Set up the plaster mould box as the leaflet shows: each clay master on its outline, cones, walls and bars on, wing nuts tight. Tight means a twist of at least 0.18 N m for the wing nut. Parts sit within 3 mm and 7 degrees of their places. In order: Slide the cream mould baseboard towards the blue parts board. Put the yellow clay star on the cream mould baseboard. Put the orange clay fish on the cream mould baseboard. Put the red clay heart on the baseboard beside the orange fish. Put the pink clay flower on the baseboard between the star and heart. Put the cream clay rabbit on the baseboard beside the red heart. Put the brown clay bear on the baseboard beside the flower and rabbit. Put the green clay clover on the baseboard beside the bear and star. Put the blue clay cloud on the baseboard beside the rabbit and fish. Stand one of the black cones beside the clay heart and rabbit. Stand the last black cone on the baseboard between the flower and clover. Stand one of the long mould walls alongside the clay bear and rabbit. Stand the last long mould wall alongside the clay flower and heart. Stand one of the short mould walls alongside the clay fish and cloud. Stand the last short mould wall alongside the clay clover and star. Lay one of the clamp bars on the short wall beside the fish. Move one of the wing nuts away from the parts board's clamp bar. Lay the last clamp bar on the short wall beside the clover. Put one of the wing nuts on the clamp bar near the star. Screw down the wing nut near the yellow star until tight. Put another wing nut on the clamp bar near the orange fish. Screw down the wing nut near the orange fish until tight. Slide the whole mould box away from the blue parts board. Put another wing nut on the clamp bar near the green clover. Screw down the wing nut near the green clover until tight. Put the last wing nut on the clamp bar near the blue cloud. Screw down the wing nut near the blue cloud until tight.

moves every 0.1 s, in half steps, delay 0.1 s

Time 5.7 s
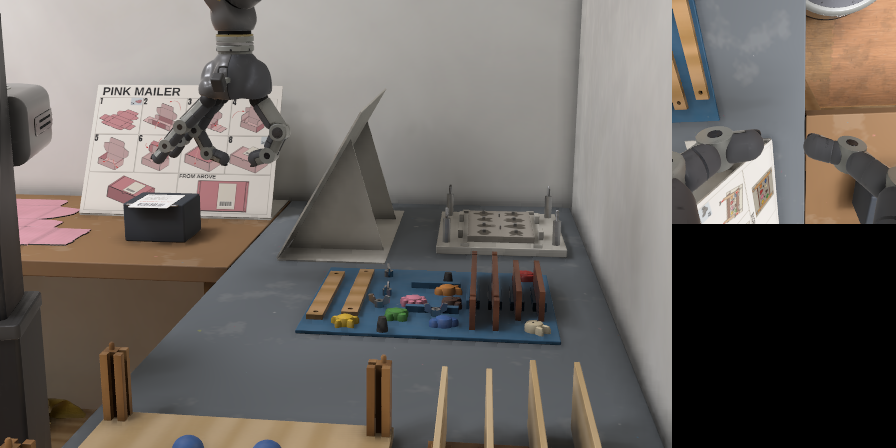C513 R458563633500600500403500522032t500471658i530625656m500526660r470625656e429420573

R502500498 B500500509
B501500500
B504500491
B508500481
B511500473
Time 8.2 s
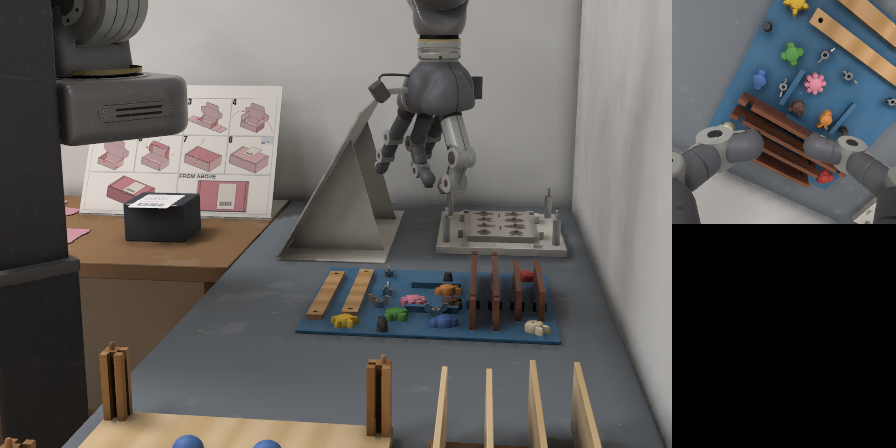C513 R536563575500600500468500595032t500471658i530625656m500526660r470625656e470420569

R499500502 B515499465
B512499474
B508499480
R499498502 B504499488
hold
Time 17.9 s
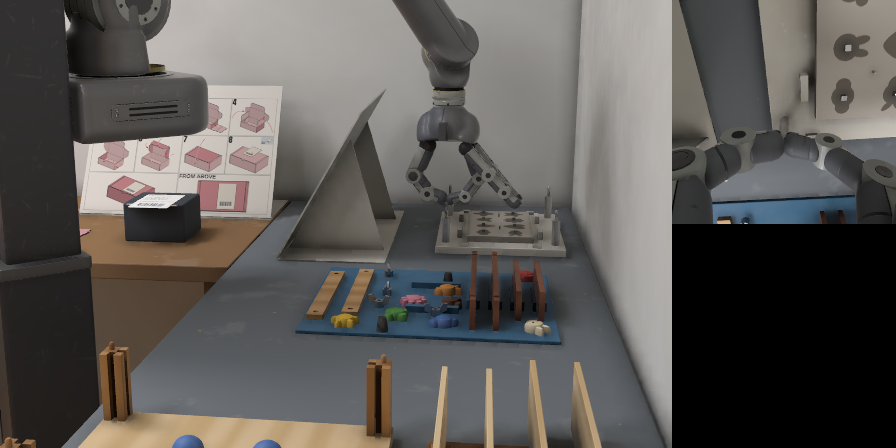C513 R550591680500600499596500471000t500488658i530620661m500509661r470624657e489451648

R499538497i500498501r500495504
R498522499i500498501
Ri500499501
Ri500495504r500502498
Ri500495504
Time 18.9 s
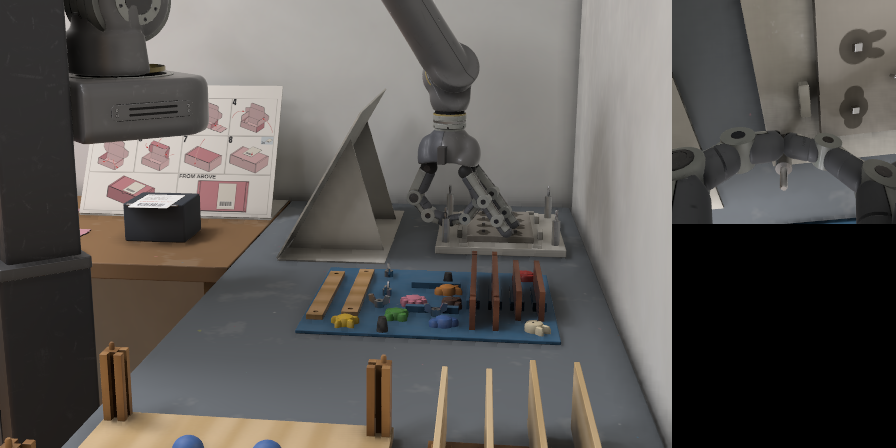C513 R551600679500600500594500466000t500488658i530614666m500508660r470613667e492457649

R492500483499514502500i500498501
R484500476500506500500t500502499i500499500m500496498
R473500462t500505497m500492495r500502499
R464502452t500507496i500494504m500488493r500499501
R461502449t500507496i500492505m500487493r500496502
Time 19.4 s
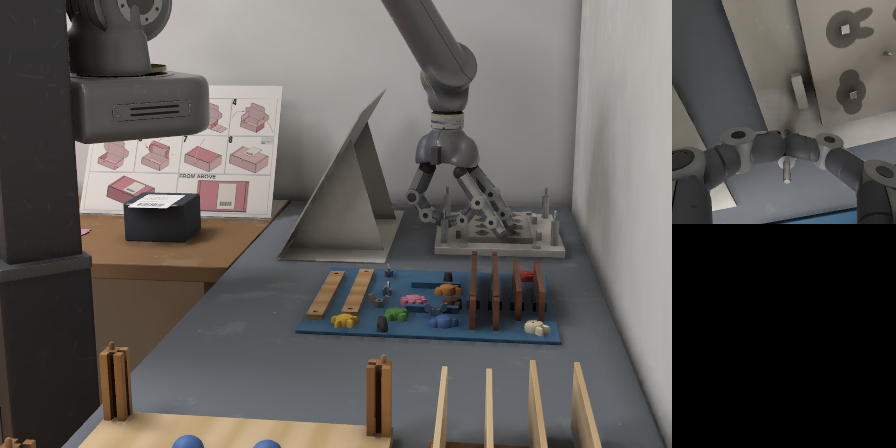C513 R548600675500600500590500456000t500489657i530613666m500509660r470615665e491453648

R463502449i500492505r500495504
R462502451i500492505r500494504
R460502450i500492505r500492505
R460502450i500492504r500495503
R464502452r500496502
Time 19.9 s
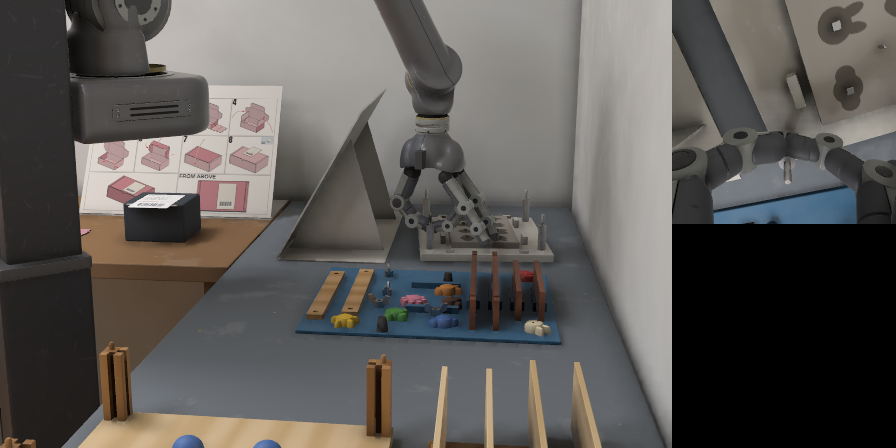C513 R540600664500600500590500456000t500490657i530601674m500509660r470606671e490447643

R471502461r500496502
R477502473i500497501r500496502
R484502482r500496502
Rr500496502
hold
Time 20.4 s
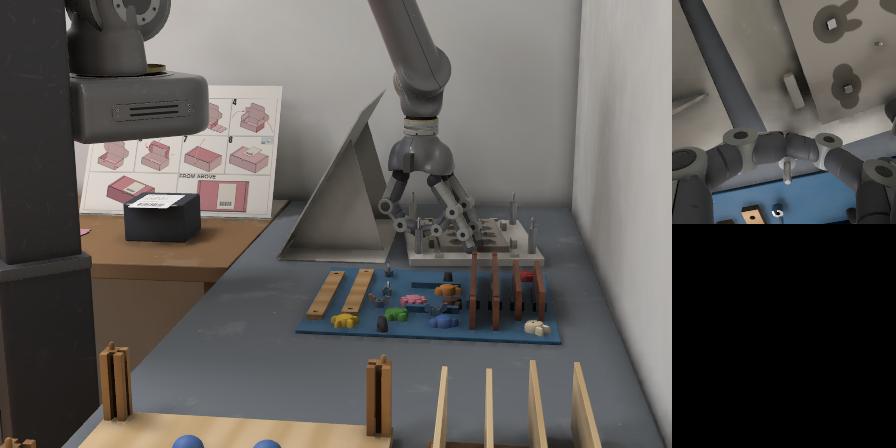C513 R536600658500600500590500456000t500490657i530595676m500509660r470600674e489445641

Rr500497501
hold
R492500492500504500500r500498501
R488500493500510500500r500498501
R480502491500516500500
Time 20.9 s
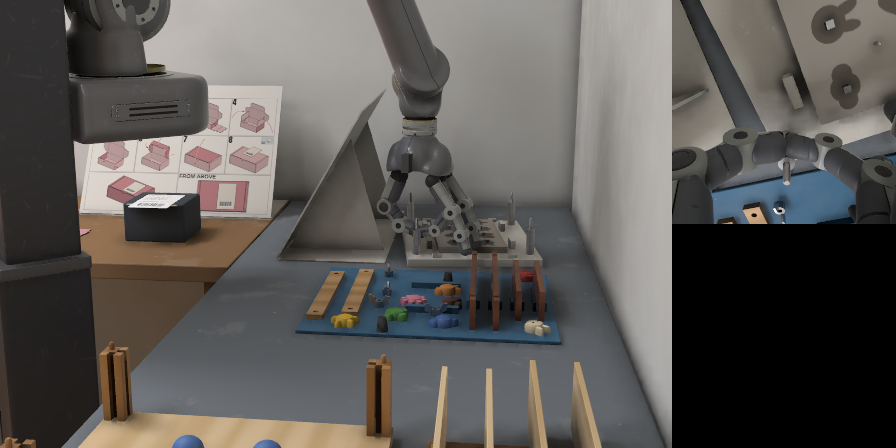C513 R535600658500600500588500453000t500490657i530595676m500508660r470597676e489444641

R473502493499520502500
R471502492499518502500r500499500
R475502492500514500500
hold
hold
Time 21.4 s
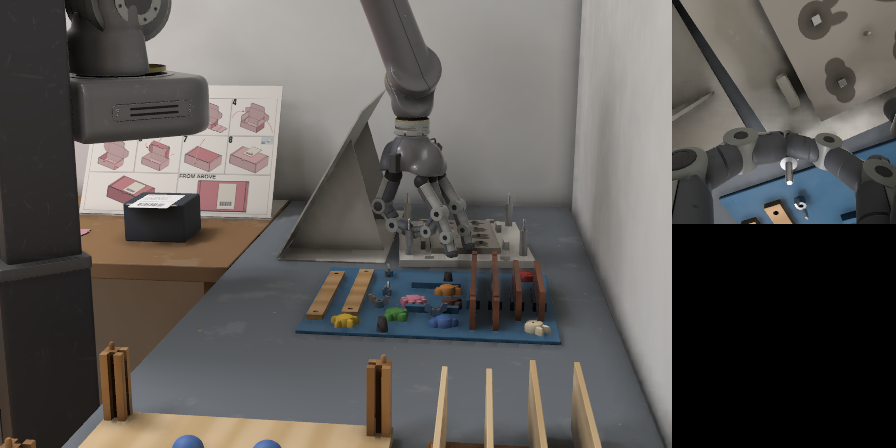C513 R532600657500600500581500442000t500491657i530595676m500509660r470594676e487443642

hold
hold
R500498504t500505497
R508488512t500499499i500508496m500496496r500508496
R511464509t500488502i500517491m500509499r500520489
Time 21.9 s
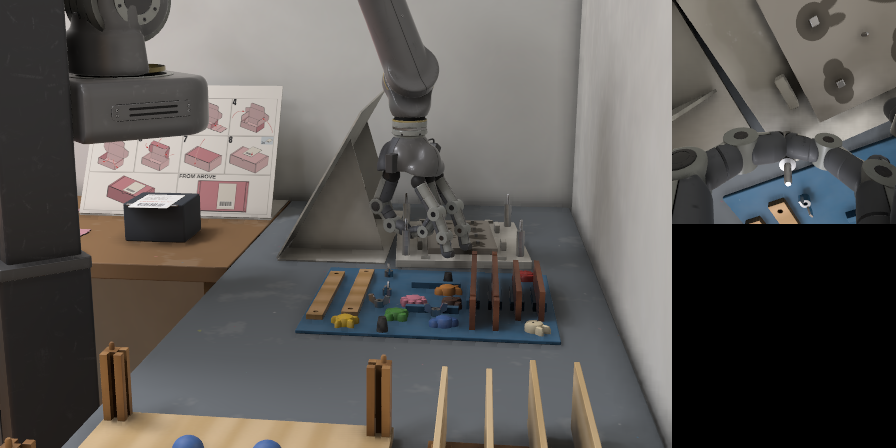C513 R531599657500600500581500441000t500490657i530595676m500508660r470595676e486443643

R513442501t500483502i500523487m500519500r500519489
R511446485500502500500t500484502i500517489m500519501r500520487
R509466465499504502500t500487501i500514489r500514489
R505484432499508502500i500505496
R504492404500512500500i500510492
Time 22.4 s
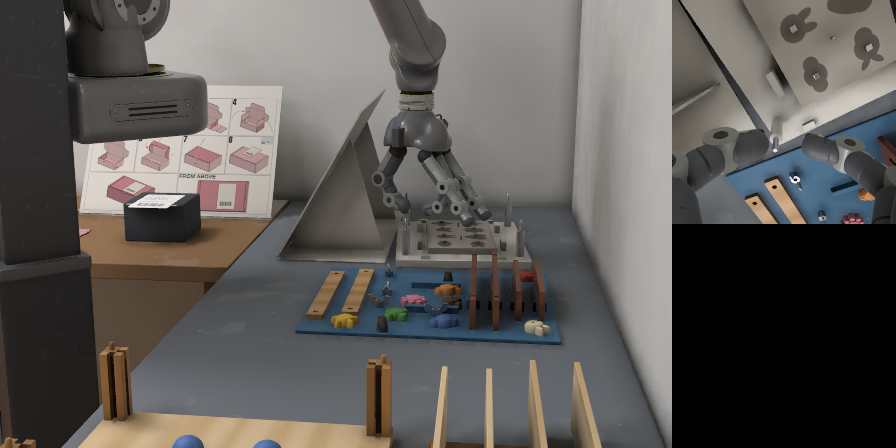C513 R534588653500600500579500439031t500473659i530618663m500527660r470621660e483435637

R498502386502514501500t500498500i500505496
R490514381502514501500t500499499i500503497r500503497
R484520380500516500500
R476518381498516499500r500503497
R467518384500516500500r500503497
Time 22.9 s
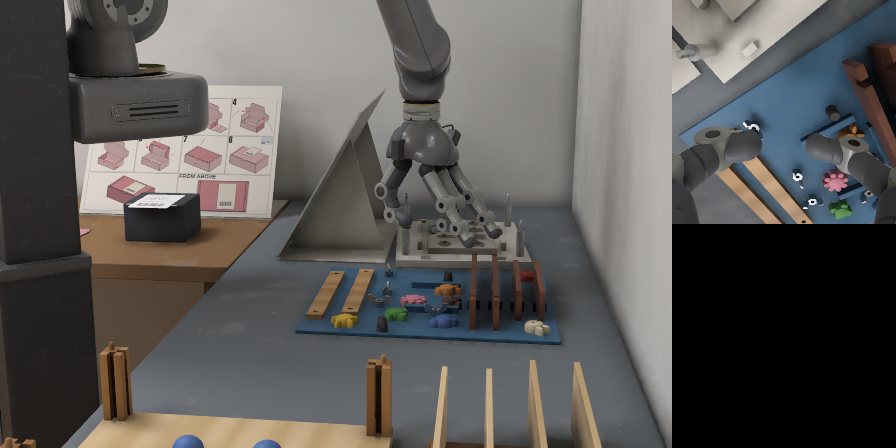C513 R532591621500600501570500428035t500470658i530624657m500528660r470619662e490432618

R462518386500516500500r500503497
R454518387499514502500r500503497
R446520392499514502500r500503497
R440522396498516499500
R436524401498516499500r500505496
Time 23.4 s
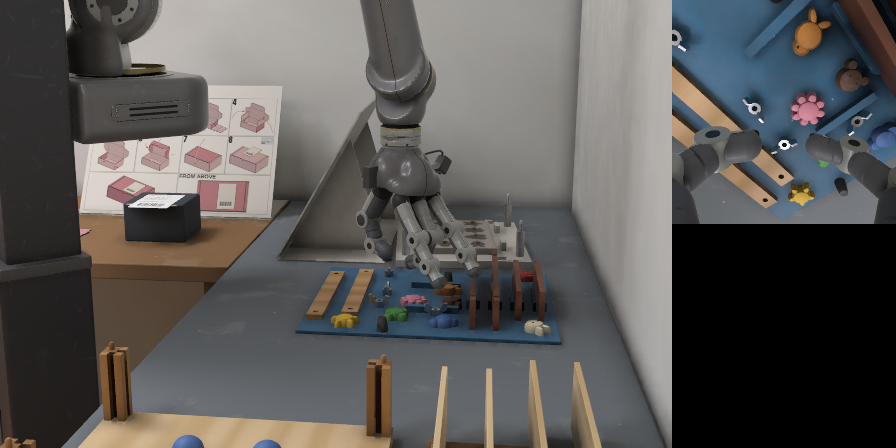C513 R519596590500600501559501419035t500470658i530624657m500528660r470616664e494432594

R435526412500514500500
R440526427500512500500
R455520448500508500500r500505496
R471512470r500504496
R487506486499502502500
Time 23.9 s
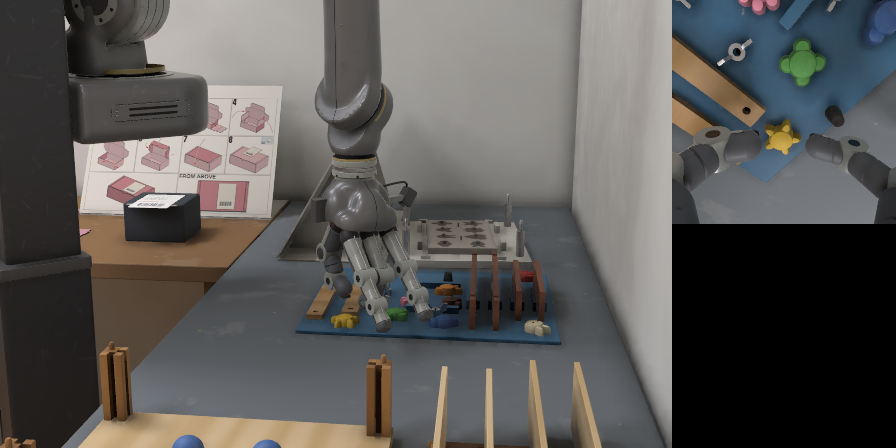C513 R505602570500600501550500413035t500470658i530624657m500528660r470621660e493435573

Rr500504496
hold
hold
R497512501498496499500
R495526502498494499500
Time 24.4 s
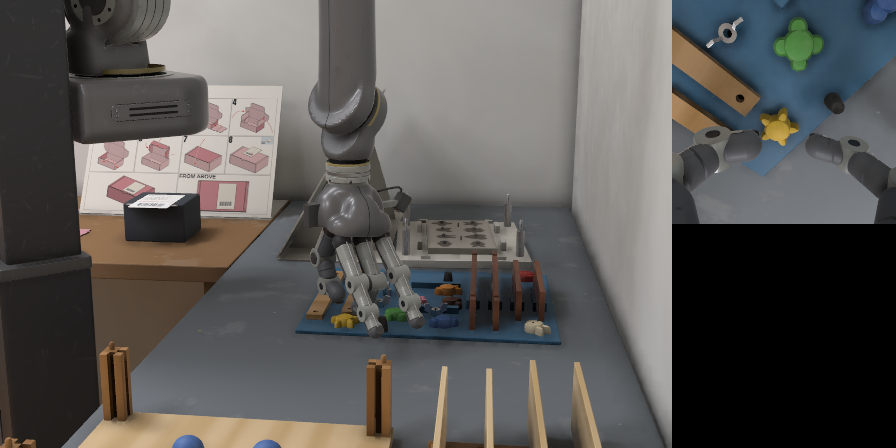C513 R503603569500600500550500413035t500470658i530624657m500528660r470621660e494436571

R497530501
R500524500
R497512501
hold
Rt500500501r500505496
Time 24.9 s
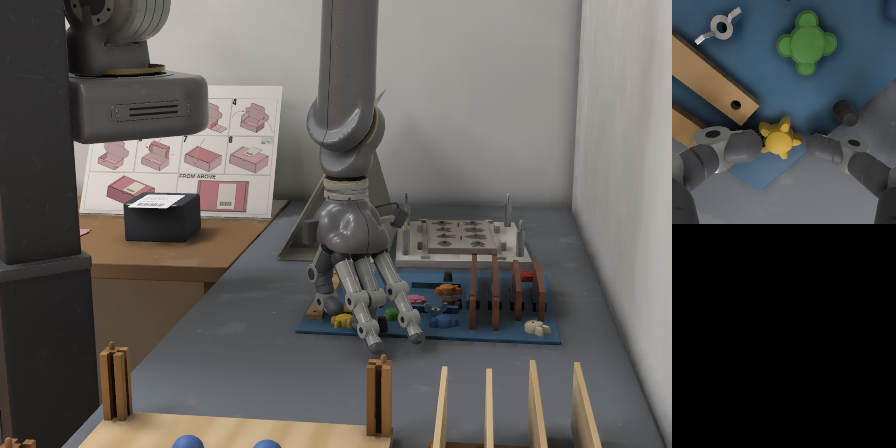C513 R502609569500600500552500414035t500470657i530624657m500528660r470621660e497441569

R500502500
Rt500504501m500496500r500503497
R500504500498498499500t500505500m500495500
Rt500505500m500495500
Rm500495500
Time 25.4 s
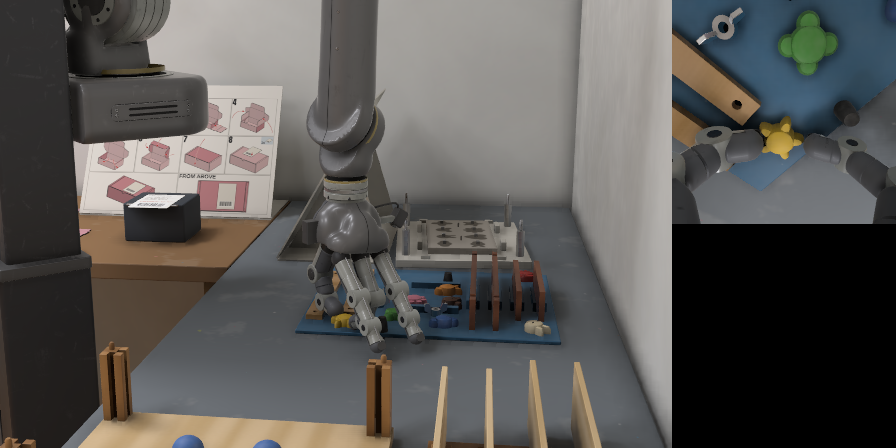C513 R502609569499600500552501415030t500472658i530624657m500525660r470625657e497441569

Rt500501499i500498501m500497498r500498502
R499506497i500494505r500493506
Ri500493506
Rm500498499r500493506
Ri500493505r500493505
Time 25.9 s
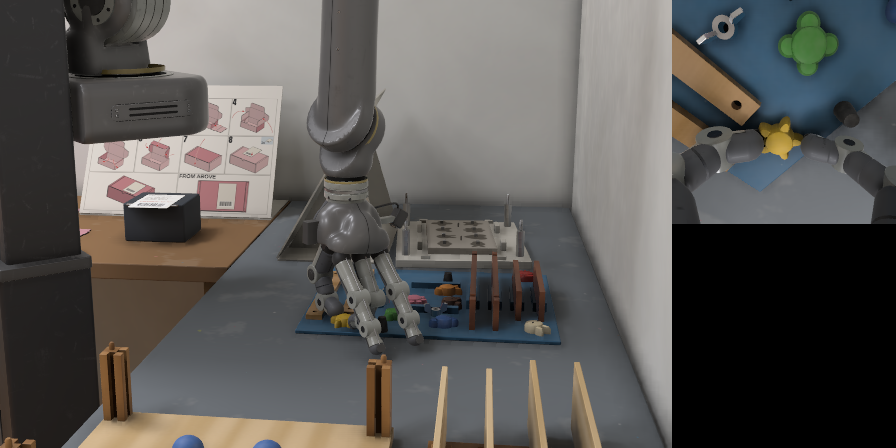C513 R502609569499600500552500415029t500471658i530619662m500524659r470619662e497441569

R500502500i500493505m500499500
R500490500499498497500
R502474505499496497500m500498500r500497502
R513460530498486499500t500502500i500498501
R528454557498472499500
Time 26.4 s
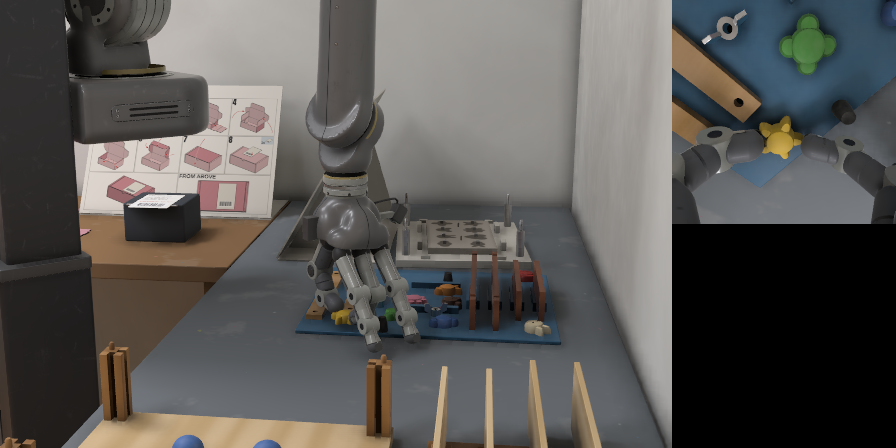C513 R503605570501600500554500416029t500471658i530611667m500524660r470612667e494436574

R540462584500460500500
R547470600499452502500t500502499m500497499
R552474607499448502500
R553478610500446500500
R552480609500448500500
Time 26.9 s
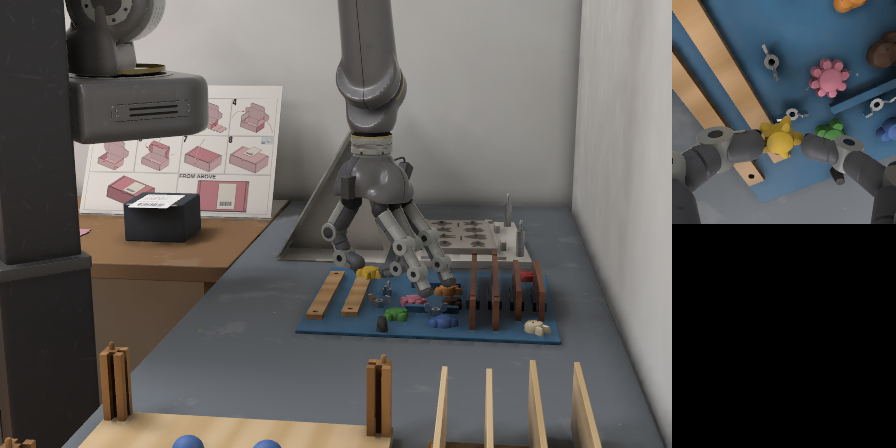C513 R515596596500600500585499447029t500472658i530610668m500524660r470611667e492430601

R552482607500448500500e490500563
R553486610503448499500e496506550
R552488609503448499500e499512549
R552490609500448500500e502516546
R552490609500448500500e504520541
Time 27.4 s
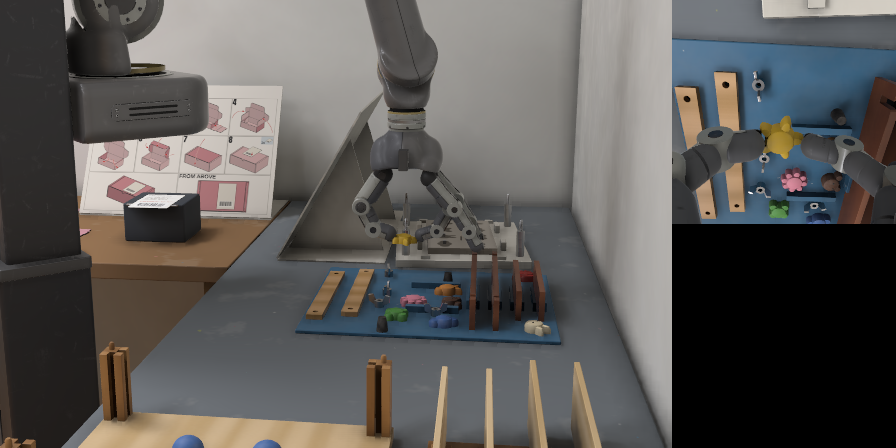C513 R530591626500600500600500495029t500472658i530610668m500524660r470611668e490432618

R553490610501448498500
R552490609501446498500
R552488609500448500500
R553488610502448501500
R553490610503448499500
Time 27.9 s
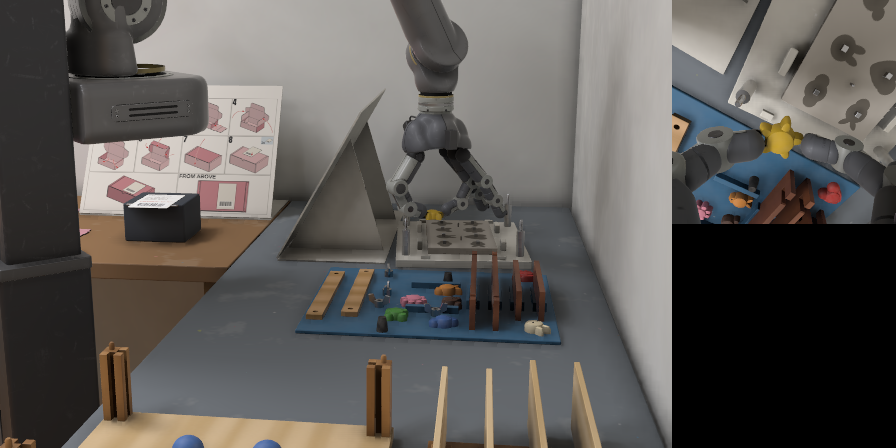C513 R544588657500600500589500545029t500472658i530610668m500524660r470611668e494441628

R552490609501448498500
R552490609501448498500
R552492609503448499500
R550506602503450499500
R545524593501456498500
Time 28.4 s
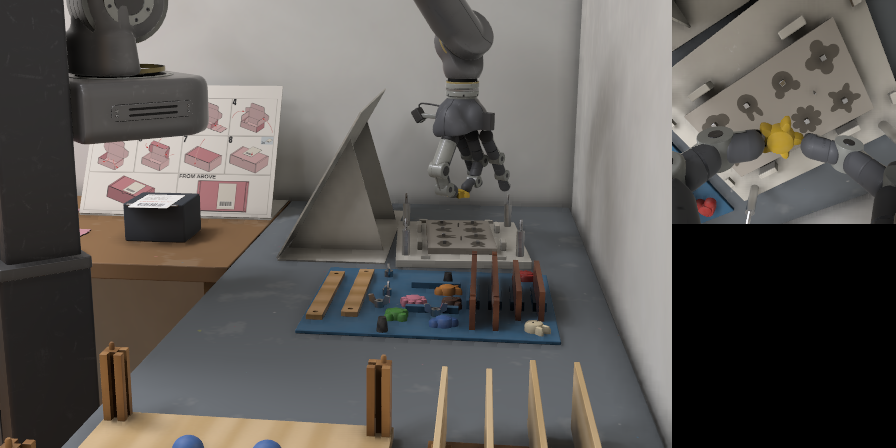C513 R559586687499600501556500583029t500472658i530610668m500524660r470611668e500458638

R531546565501470498500
R516560533502484496500
R506554511503494497500
R504538502
R503520499
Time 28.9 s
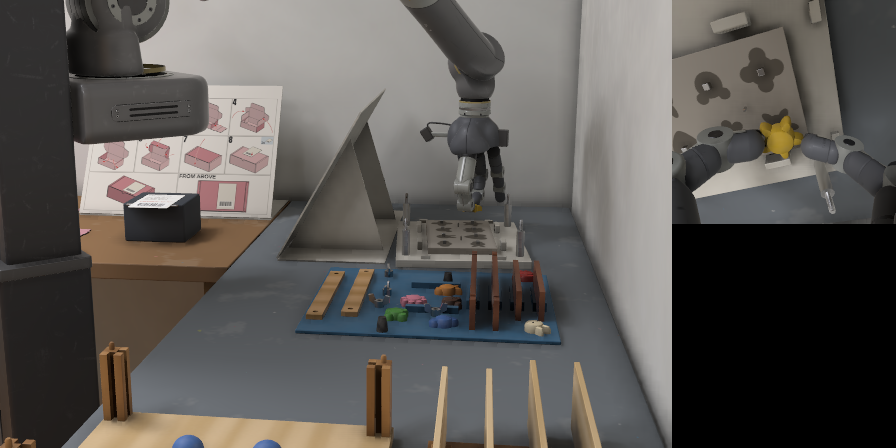C513 R564598699500600500538500593029t500472658i530610668m500524660r470611668e503474644

hold
hold
hold
R500498496502502496500
R501498494504504495500
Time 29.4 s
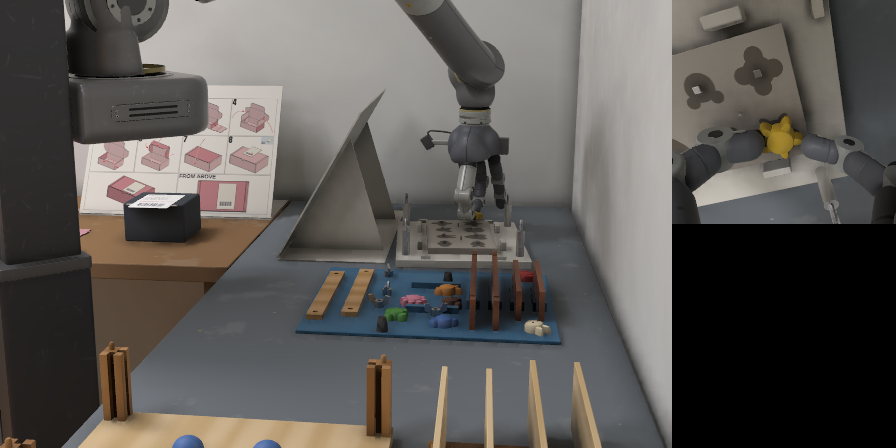C513 R565600699501600501538498592029t500472658i530610668m500524660r470611668e503474644

R501500494
hold
R499506502500500500500
R497506501
R498506499
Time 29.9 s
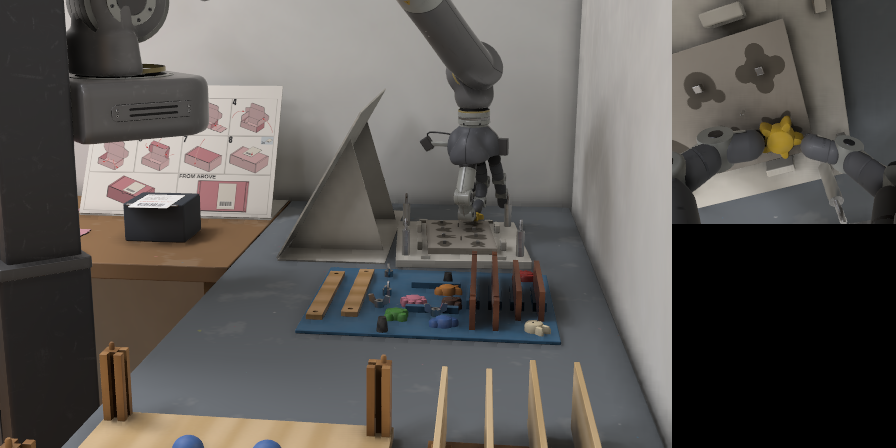C513 R565601698503600503540496592029t500472658i530610668m500524660r470611668e503473643

R501508498
hold
hold
hold
R500490500500506500500
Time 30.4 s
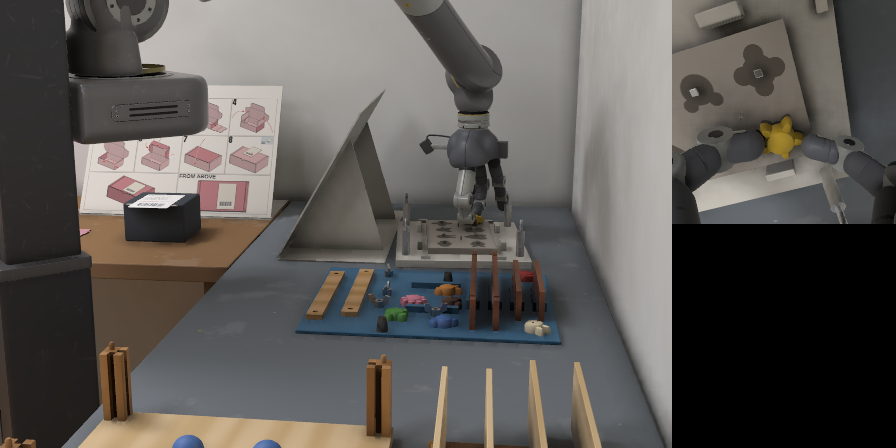C513 R565602698503600503540496592029t500472658i530610668m500524660r470611668e504474643

R500476500500518500500
R500464500500546500500
R501462498497574501500
R503476499497592501500
R502494501498600499500
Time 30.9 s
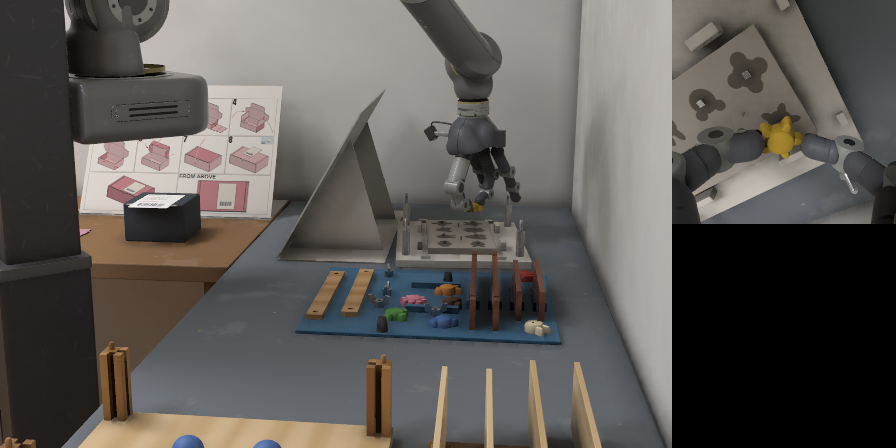C513 R565595698503600501575497566029t500472658i530610668m500524660r470611668e499469647

R502512501498598499500
R503522499499588497500
R501526498499564497500
R500522500501536498500
R500514500501514498500
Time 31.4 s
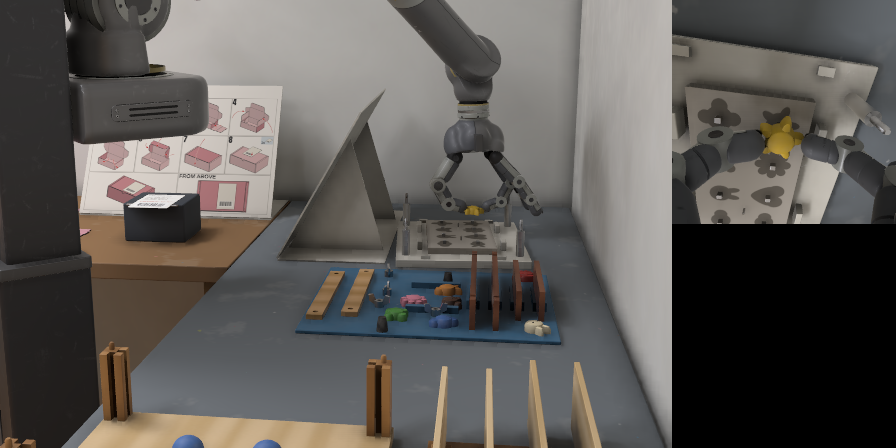C513 R565599698504600497600496494029t500472658i530610668m500524660r470611668e496474654

hold
hold
R501498498500500500500
hold
R498500499496500498500
R496500498495500496500
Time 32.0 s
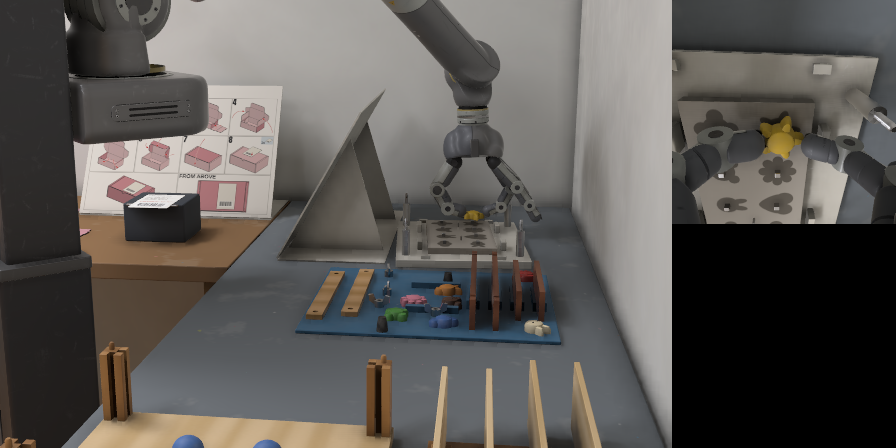C513 R566600698504600497599495491029t500472658i530610668m500524660r470611668e496474655

hold
R498502499
R501506498
R500508500
R499506502
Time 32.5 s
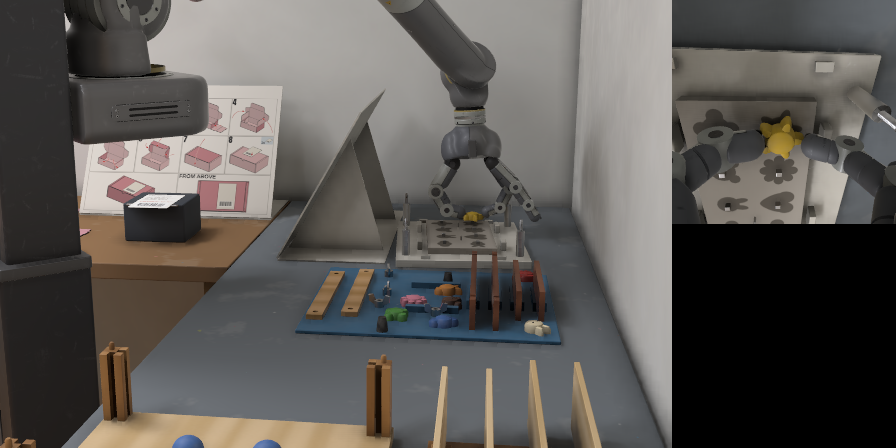C513 R565601697506600495599494491029t500472658i530610668m500524660r470611668e495474656

R500506500
R500504500
hold
Rt500502499
hold
